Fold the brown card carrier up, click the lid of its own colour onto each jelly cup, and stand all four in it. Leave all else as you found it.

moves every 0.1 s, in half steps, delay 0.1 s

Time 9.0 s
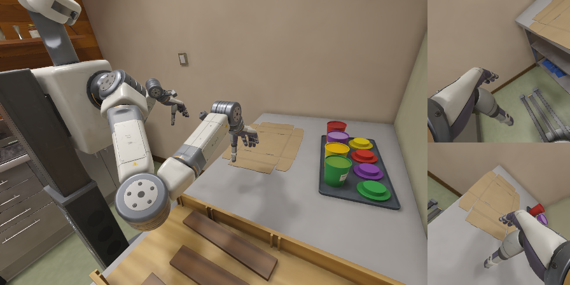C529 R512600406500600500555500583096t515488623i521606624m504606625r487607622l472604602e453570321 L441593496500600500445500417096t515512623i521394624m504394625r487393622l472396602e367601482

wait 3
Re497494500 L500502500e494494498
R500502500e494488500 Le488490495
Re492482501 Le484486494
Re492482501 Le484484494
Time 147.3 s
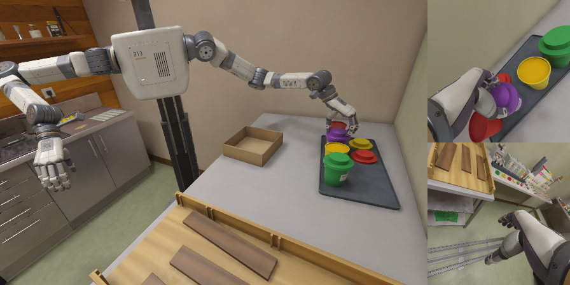C529 R364589379500600499537499407091t515494625i521600626m504599626r487600622l472599605e294511451 L615601425500600500428500569055t514491624i521422626m504421625r488427622l473424609e553558512

hold
hold
hold
L502504501t500498500m500501500
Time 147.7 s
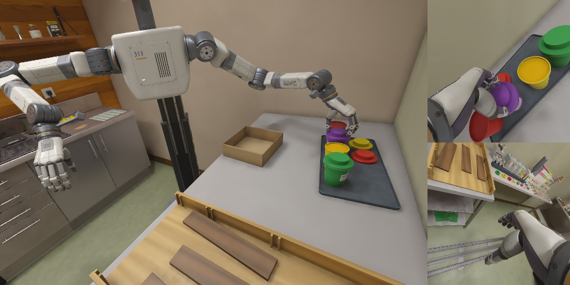C529 R364589379500600499537499407091t515494625i521600626m504599626r487600622l472599605e294511451 L615601425500600500428500569054t514490625i521421626m504420625r488427622l473424609e553558512

L503496500502498501500t500499500
L512470495502488501500t500501500i500499500m500499500r500499500l500499500
L523444486500478500500t500504500i500497500m500497500r500496500l500496500
L537446476500468500500t500505500i500494500m500494500r500494500l500494500
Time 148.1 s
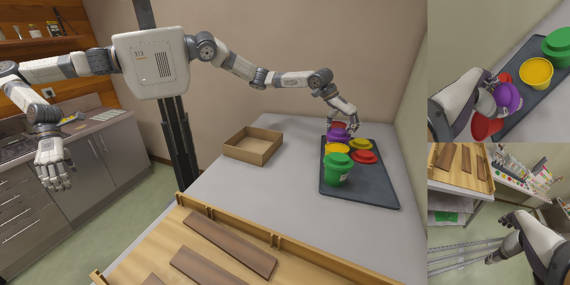C529 R364589379500600499537499407091t515494625i521600626m504599626r487600622l472599605e294511451 L617597424500600500423500564057t514492625i522420626m504419626r488426622l473423609e555557510

L545474470500462500500t500515500i500482500m500483500r500481500l500483498
L550496467500458500500i500482500m500483500l500483497
L550504467500458500500r500483499l500488497
L550510467500458500500r500490499l500494498
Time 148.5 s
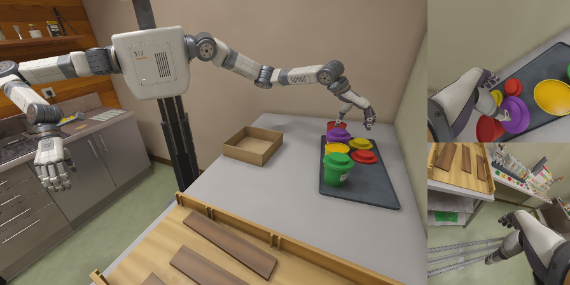C529 R364589379500600499537500407091t515494625i521600626m504599626r487600622l472599605e294511451 L626593418499600500409499542091t514506625i522400626m504401626r487406622l473404607e560554499

L547522470500460500500t501500500l499496498
L543544471501462498500
L537570476501464498500i499501500
L527588481501470498500
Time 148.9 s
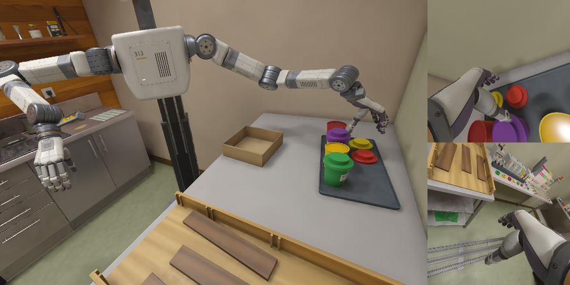C529 R364589379500600499537499407091t515494625i521600626m504599626r487600622l472599605e294511451 L634601413499600500401499517091t515506625i521400626m504400626r487400621l473403606e561554485

L516588487500478500500
L507562495498488499500
L501530498
hold
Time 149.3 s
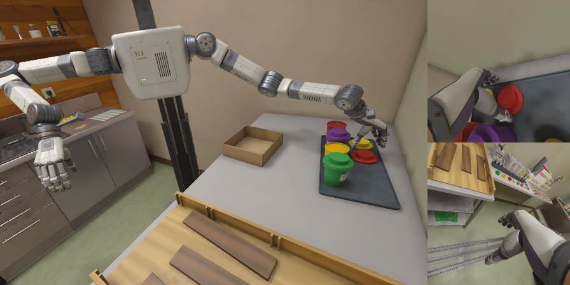C529 R364589379500600499537500407091t515494625i521600626m504599626r487600622l472599605e294511451 L636613411500600500400500506091t515506625i521401626m504400626r487400621l473403606e558558477

hold
hold
L500502500
hold
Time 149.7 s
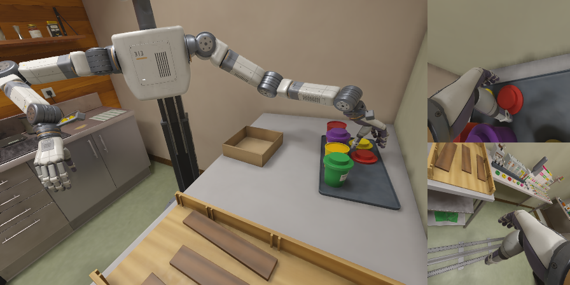C529 R364589379500600499537499407091t515494625i521600626m504599626r487600622l472599605e294511451 L636613411500600500400500507091t515506625i521401626m504400626r487400621l473403606e558558477

hold
hold
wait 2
L499516502t500489500i500510500m500511500r500513500l500512503
L500532503l500512503
